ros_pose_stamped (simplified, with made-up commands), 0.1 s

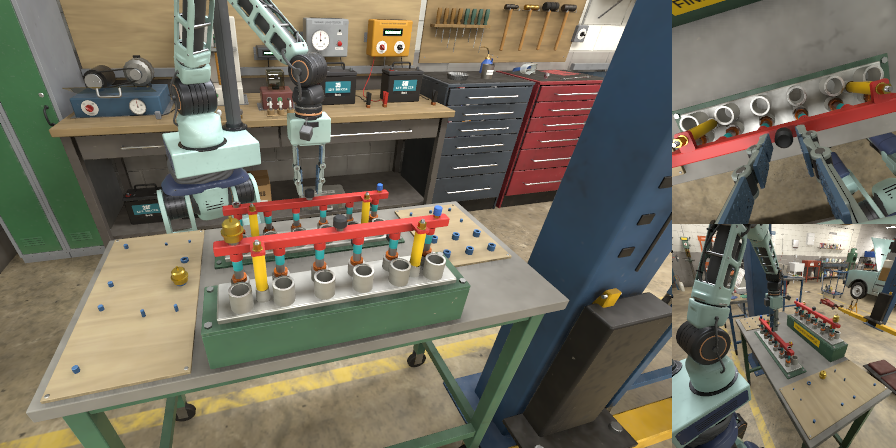R 439 181 166, 0 0 -100, -25 -97 0, 36. Base. Camera 1176 -174 567, -72 43 -54, 50 87 3
pose: {position: {x: 0.4386, y: 0.1809, z: 0.1657}, orientation: {x: 0.992, y: -0.127, z: -0.002, w: 0.002}}
gripper: {position: 0.0365}
base: {forward: 0.0000, left: 0.0000, turn_left: 0.000}

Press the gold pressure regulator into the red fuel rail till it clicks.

pose: {position: {x: 0.4400, y: 0.1615, z: 0.1847}, orientation: {x: 0.992, y: -0.127, z: -0.002, w: 0.002}}
gripper: {position: 0.0455}
base: {forward: 0.0000, left: 0.0001, turn_left: 0.000}
